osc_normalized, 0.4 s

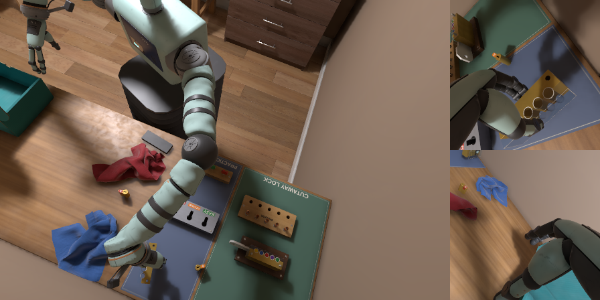R 380 -81 305, 0 0 -100, 83 56 0, 81, tips 13 -10 103, 18 89 104, 3 90 105. L 535 533 72, 22 -26 -94, 61 -72 34, 31, tips 13 -19 104, 20 -62 105, 6 -62 105. Base. Camera 500 669 975, -40 -24 -89, -70 70 12

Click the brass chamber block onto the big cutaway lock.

[0.002, 0.001, -0.001, 0.000, 0.000, 0.000, -1.00, 0.000, 0.000, 0.000, 0.000, 0.000, 0.000, 0.000, 0.000, 0.000, 0.008, -0.020, 0.134, 0.007, 0.006, -0.451, 0.60, 0.000, 0.000, 0.000, 0.000, 0.000, 0.000, 0.000, 0.000, 0.000, 0.000, 0.000, 0.000]
